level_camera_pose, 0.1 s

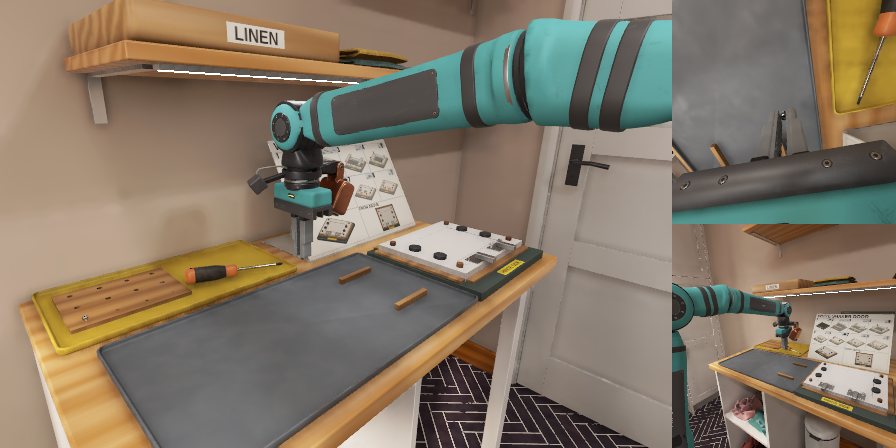R -60 262 677, 0 100 0, -70 0 71, 8. Base. Camera 352, 0 30 95, 100 -1 0
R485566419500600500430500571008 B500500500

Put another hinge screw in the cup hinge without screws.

R504566425500600500430500571000
